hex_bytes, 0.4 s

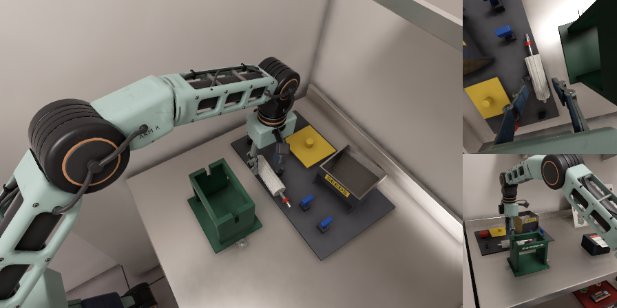R 73 645 414, 0 100 -1, -88 0 -47, 62. Base. Camera 723, -3 83 56, 100 3 0

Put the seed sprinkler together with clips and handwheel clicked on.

8057FB91A8008008008C8800800800
